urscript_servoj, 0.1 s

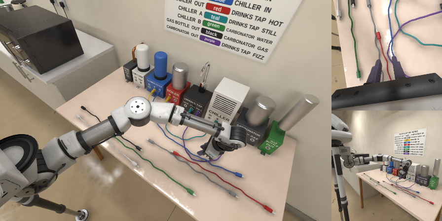R joints 15 99 105 59 -98 -105 -165, 715 -364 133, -2 41 -91, 100 5 0, 28. Torso joints 672. Base. Camera 318 -406 829, 54 35 -76, 57 -82 3
servoj([0.2598, 1.7206, 1.8275, 1.0356, -1.7187, -1.8347, -2.8728])
rq_move(191)
set_torso([0.672])
set_base([0.000, 0.000, 0.0000])

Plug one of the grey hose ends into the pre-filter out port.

servoj([0.2596, 1.7210, 1.8273, 1.0367, -1.7189, -1.8349, -2.8736])
set_base([-0.009, 0.039, 0.0016])
